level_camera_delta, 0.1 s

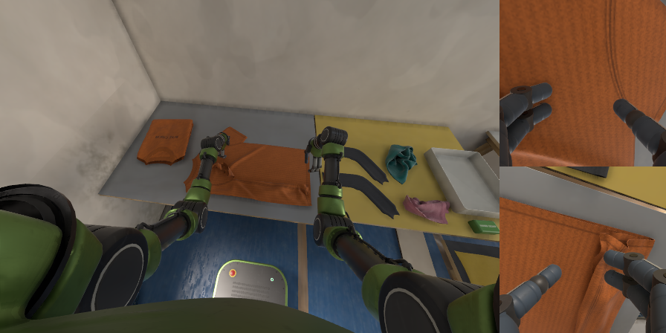R 299 730 496, -3 98 -18, 22 -17 -96, 44, tips 0 -31 146, 12 30 147, -12 30 147. L -143 806 662, 4 95 31, 33 -31 89, 63, tips 0 41 146, 12 -39 146, -12 -40 146. Base. Head 8 56. Camera 853, 0 83 56, 100 0 0

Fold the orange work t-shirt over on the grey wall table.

R500500500500500500501t500499500i500500500m500501500 L499479510500500500501t500500500i500500500m500501500 B500500500
